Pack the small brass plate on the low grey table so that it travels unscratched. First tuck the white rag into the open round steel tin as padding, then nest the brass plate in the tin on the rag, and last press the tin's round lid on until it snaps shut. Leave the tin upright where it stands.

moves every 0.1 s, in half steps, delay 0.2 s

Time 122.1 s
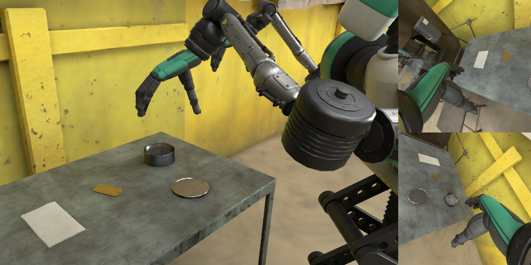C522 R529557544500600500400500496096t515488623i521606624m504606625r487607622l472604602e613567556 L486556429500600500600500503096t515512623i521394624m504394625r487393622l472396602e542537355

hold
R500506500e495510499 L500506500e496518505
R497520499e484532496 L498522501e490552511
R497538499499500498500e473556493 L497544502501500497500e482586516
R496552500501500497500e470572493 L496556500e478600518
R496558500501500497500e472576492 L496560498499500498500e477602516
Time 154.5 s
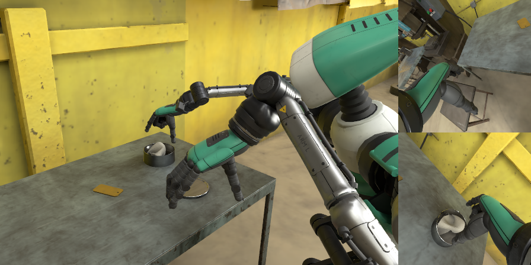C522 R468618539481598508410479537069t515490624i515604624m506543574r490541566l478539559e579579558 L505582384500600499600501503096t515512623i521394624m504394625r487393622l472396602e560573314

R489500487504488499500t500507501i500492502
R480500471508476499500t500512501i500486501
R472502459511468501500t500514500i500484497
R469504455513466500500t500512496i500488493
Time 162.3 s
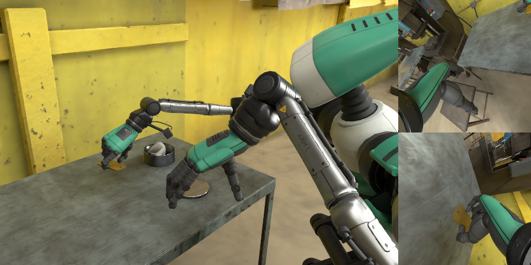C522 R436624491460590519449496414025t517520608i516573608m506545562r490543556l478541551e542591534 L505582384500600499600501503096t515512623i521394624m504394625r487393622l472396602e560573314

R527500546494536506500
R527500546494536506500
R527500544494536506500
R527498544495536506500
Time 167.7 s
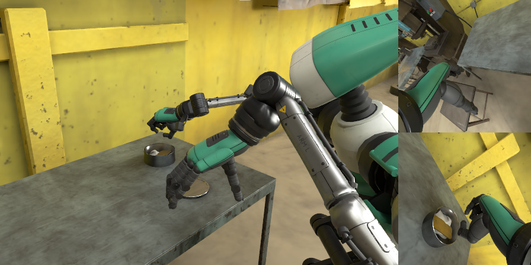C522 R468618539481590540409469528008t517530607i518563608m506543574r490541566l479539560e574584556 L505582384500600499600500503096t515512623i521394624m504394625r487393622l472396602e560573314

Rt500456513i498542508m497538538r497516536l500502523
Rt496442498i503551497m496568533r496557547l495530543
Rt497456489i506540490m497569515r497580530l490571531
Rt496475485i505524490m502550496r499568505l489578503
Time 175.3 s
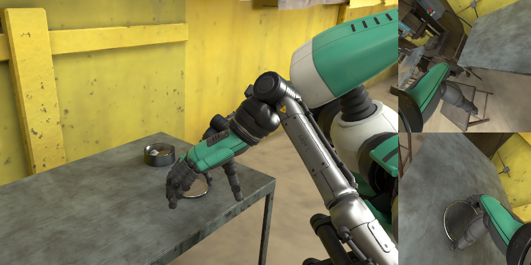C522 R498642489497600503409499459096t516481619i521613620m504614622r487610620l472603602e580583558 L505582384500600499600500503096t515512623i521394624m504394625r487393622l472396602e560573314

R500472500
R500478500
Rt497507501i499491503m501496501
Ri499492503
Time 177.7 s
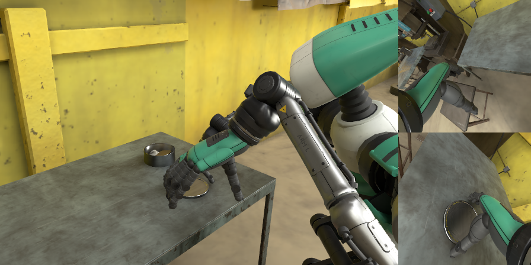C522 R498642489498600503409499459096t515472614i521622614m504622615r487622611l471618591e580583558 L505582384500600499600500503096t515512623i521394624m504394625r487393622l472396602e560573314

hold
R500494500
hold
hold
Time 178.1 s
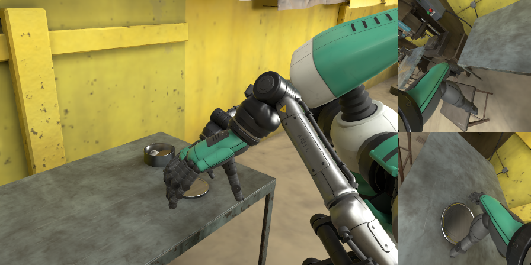C522 R498637489498600503409499459096t515472614i521622614m504622615r487622611l471619590e580582558 L505582384499600499600501503096t515512623i521394624m504394625r487393622l472396602e560573314

R501502502500502500500
R499506503
R499504503500502500500
hold
hold
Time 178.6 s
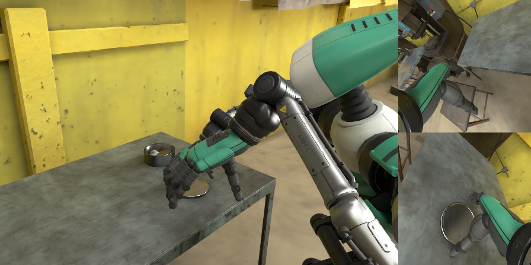C522 R498638489498600503408499460096t515472614i521622614m504622615r487622611l471619590e580582558 L505582384500600499600501503096t515512623i521394624m504394625r487393622l472396602e560573314

hold
R500502500
R500506500
R500510500
R502510499
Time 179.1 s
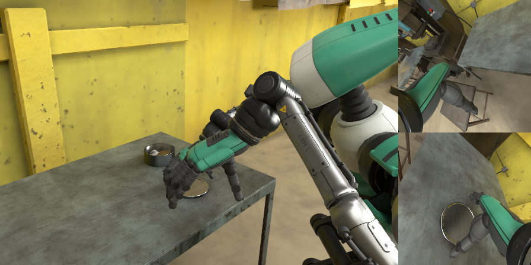C522 R497638489498600503408499460096t515472614i521622614m504622615r487622611l471619590e580582558 L505582384500600499600501503096t515512623i521394624m504394625r487393622l472396602e560573314

R502510499
R502510499
R500510500
R500510500
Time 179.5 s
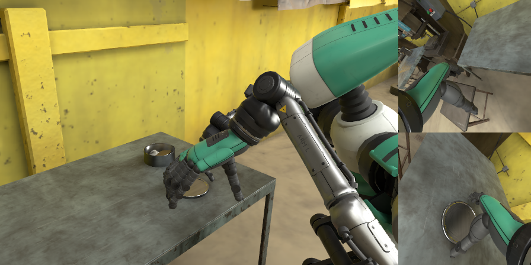C522 R498641489498600503408499460096t515472614i521622614m504622615r487622611l471619590e580583558 L505582384500600499600501503096t515512623i521394624m504394625r487393622l472396602e560573314

R500510500
R500510500
R500510500
R500510500
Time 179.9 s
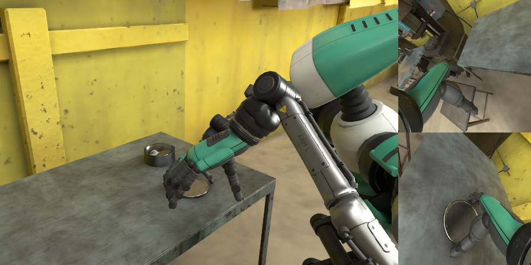C522 R498643489498600503408499460096t515472614i521622614m504622615r487622611l471619590e580584558 L505582384500600499600501503096t515512623i521394624m504394625r487393622l472396602e560573314

R500510500
R500498500
hold
hold
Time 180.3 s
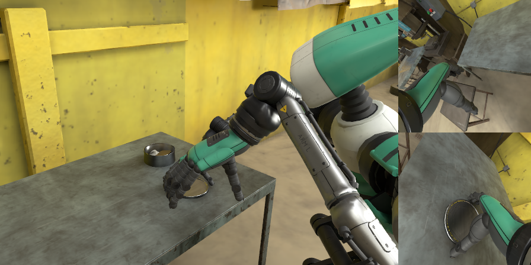C522 R497644489497600503408499460096t515472613i521622614m504623615r487622611l471619590e580584558 L506582384499600499600501503096t515512623i521394624m504394625r487393622l472396602e560573314

R502500499
hold
hold
Rt501502502i500498502m500497502r500499501
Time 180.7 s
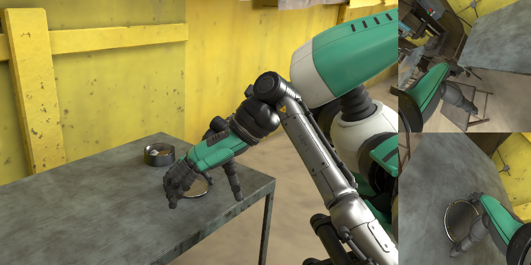C522 R497644489498600503408499460096t515472613i521622614m504623615r487622611l471619590e580584558 L505582384500600499600501503096t515512623i521394624m504394625r487393622l472396602e560573314

Rt501507505i500492506m500492506r500493505l501495505
Rt500510506m500493504r500494505
Rt500506502i500498500m500497500r500495504l500494505
Rt500510503i500497500m500496500r500496503l500495504
Rt501513505i499496501m500496501
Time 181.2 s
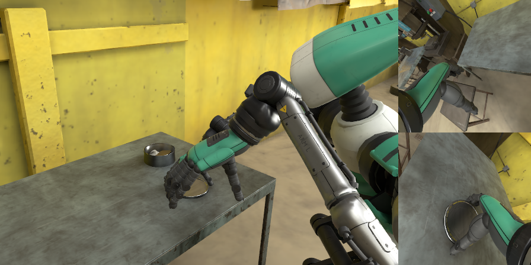C522 R497643489497600503408499460096t515476617i521616619m504619618r488617616l472615595e580584558 L506582384499600499600501503096t515512623i521394624m504394625r487393622l472396602e560573314

Rt501512505
hold
R498504501t500510504i500496502r500499501l500499501
R498502501t500511504m500497502
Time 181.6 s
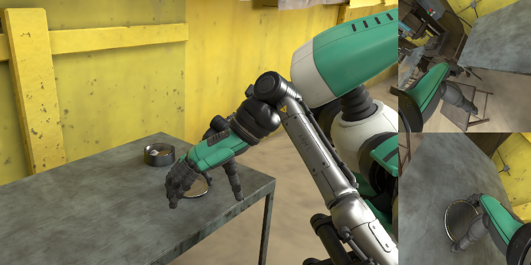C522 R498643489498600503408499460096t515480618i521614618m504617618r488613618l472611598e580584558 L506582384499600499600501503096t515512623i521394624m504394625r487393622l472396602e560573314

R501500502i500495502m500496502r500498501l500498501
R501500502
Rt500510503i500494502
R498498501t500511503i500493503m500496502r500497501l500499501
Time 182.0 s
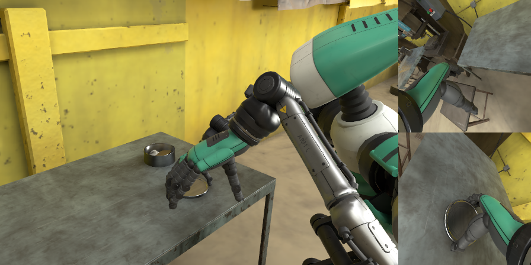C522 R498643489498600503408500460096t515481619i521614619m504616619r488613619l472609599e580584558 L505582384500600499600500503096t515512623i521394624m504394625r487393622l472396602e560573314

R498496501
R500494500t499511503r500497501
R500490500
R500480500
R500472500
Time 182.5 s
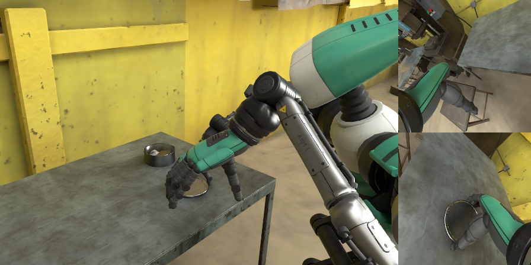C522 R497642489498600503408499460096t515482619i521614619m503615620r487612619l472608600e580584558 L505582384500600499600500503096t515512623i521394624m504394625r487393622l472396602e560573314

R502478499
Rt498509503i500492503r500496501
hold
hold
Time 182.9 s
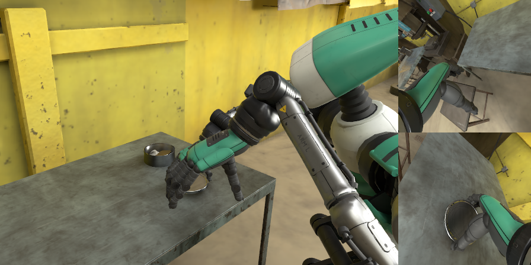C522 R498638489498600503408499460096t515483619i521614619m503615620r487612619l472607600e580582558 L505582384499600499600501503096t515512623i521394624m504394625r487393622l472396602e560573314

R500476500i500494502m501498500
R499452503
R495430510501504502500
R489424525499510503500
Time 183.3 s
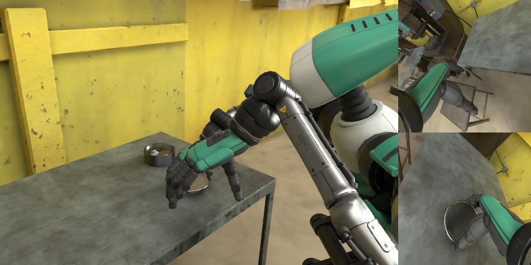C522 R498637489498600503408499460096t514481619i521613620m504615620r487612619l472607600e580582558 L505582384500600499600500503096t515512623i521394624m504394625r487393622l472396602e560573314

R473438548499522504500
R462462571500530506500
R455484582501534508500
R454494586499536509500
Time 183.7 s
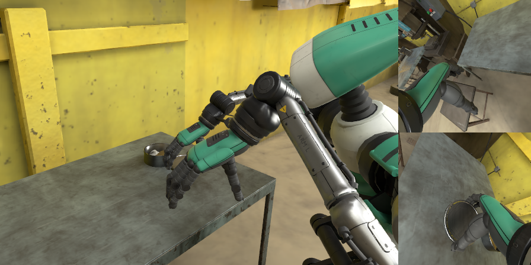C522 R494623494496600503405497468096t514481619i522613619m504615620r487612619l472607600e582578559 L505582384499600499600501503096t515512623i521394624m504394625r487393622l472396602e560573314

R453500584499536509500
R453500584501536510500
R453500584501536510500t500510502i499494502m500498500r501496502
R454500586501536508500
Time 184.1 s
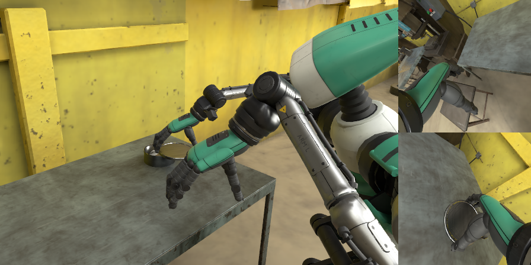C522 R484621511491600503401492493096t514481619i522613619m504615620r487612619l472607600e583577559 L505582384500600499600501503096t515512623i521394624m504394625r487393622l472396602e560573314

R455502584501536508500
R457506577501532508500t499508502i499492503r501492502
R468518557502522506500
R480526536501512504500
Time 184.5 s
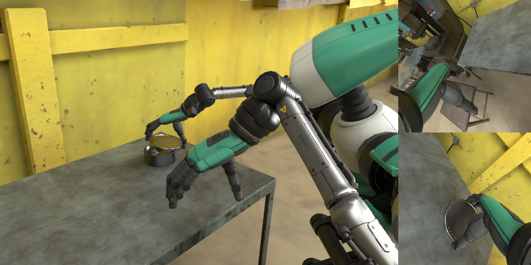C522 R473621529487599506403486518096t515483620i521614619m504616619r488613619l472607600e581579558 L505582384499600499600501503096t515512623i521394624m504394625r487393622l472396602e560573314

R490522516
R497508505t497508502i500492503m500498501r501494502
hold
hold
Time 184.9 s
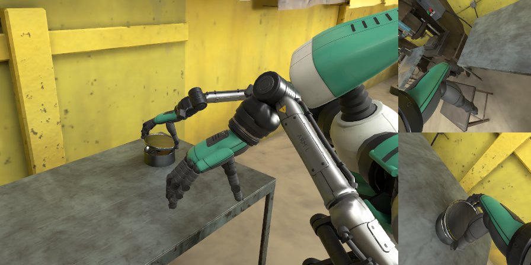C522 R468625538485599508406483529096t516482619i521614619m504615619r488611619l472607600e579582558 L505582384500600499600500503096t515512623i521394624m504394625r487393622l472396602e560573314

hold
hold
R500502500
R500504500
R500506500
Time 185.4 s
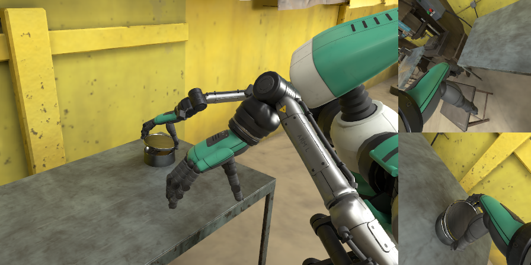C522 R468625538484598508406483529096t515482619i521614619m504615620r488612619l472607600e579582558 L505582384500600499600500503096t515512623i521394624m504394625r487393622l472396602e560573314

R500506500
R502508499
R502510499
R500510500
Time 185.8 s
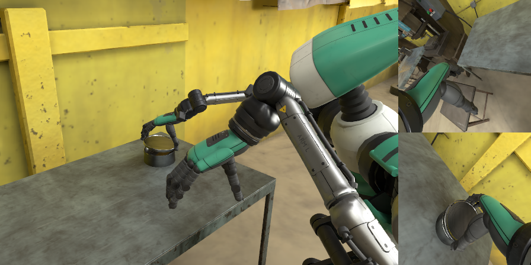C522 R468627538484598508406483529096t515482619i521614619m504615620r488612619l472607600e579583558 L505582384500600499600500503096t515512623i521394624m504394625r487393622l472396602e560573314

R500510500
R500510500
R500510500
R500508500
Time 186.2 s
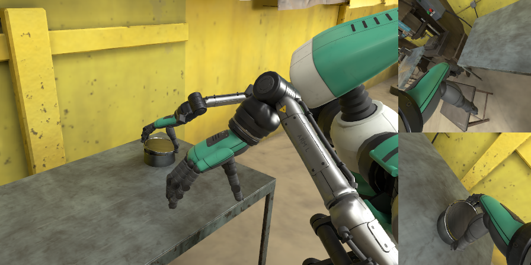C522 R468629538485598508406483529096t515482619i521614619m504615620r488612619l472607600e579583558 L505582384500600499600500503096t515512623i521394624m504394625r487393622l472396602e560573314

R502508499
R502506499
Rt497508502m500499500r500494502
hold
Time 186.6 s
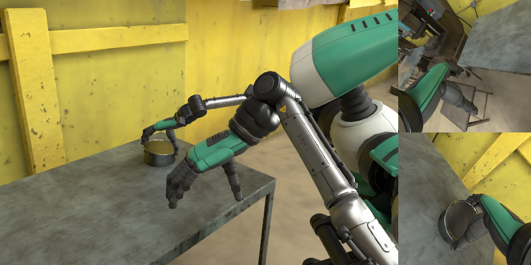C522 R468631538484598508406483529096t515482619i521614619m504615620r488612619l472607600e579584558 L505582384500600499600500503096t515512623i521394624m504394625r487393622l472396602e560573314

hold
R496500501
R492500502
R490500503
R493500504
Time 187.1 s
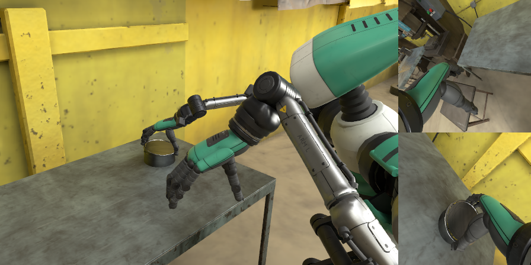C522 R467631538485599508406483529096t514482619i521613619m504616619r487612619l472607600e578584557 L505582384499600499600501503096t515512623i521394624m504394625r487393622l472396602e560573314

R495504504499500496500e489500497
R494506502497500490500
R494508502496500487500
R496508501496500487500
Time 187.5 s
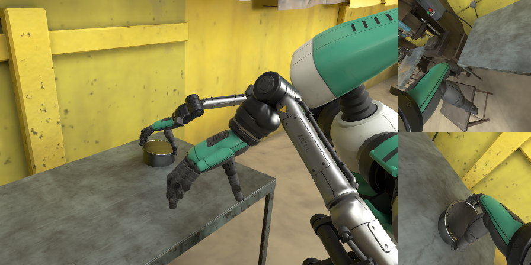C522 R466632538487599507405486529096t514482619i521613619m504616619r487612619l472607600e577585557 L505582384499600499600501503096t515512623i521394624m504394625r487393622l472396602e560573314

R496508501496500489500
R496508501496500489500
R498508501498500492500
hold
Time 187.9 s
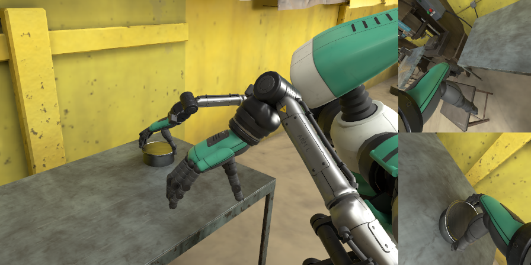C522 R466633538497600505404496529096t514482619i521613619m504616619r487612619l472607600e573587555 L505582384499600499600501503096t515512623i521394624m504394625r487393622l472396602e560573314

Rt500508502
hold
Rt500511503i500491504m500498501r501493502
R500512500t500520505i499486505m500495501r501492503
R500516500t500522505i499485505r501491503
R500520500t500523505i499484505m500494502l500499501
R500524500r501491503
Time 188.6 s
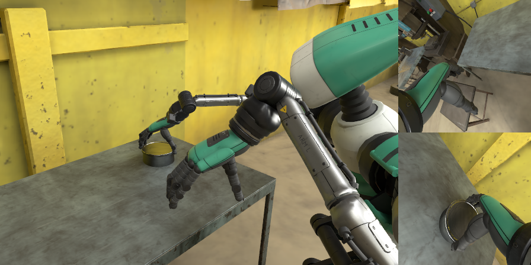C522 R466633538499600504404498529096t514482619i521613620m503615620r487611619l472607600e571588555 L506582384499600499600501503096t515512623i521394624m504394625r487393622l472396602e560573314

R500526500
R500526500m501496501r501491503
R501526502
R501526502
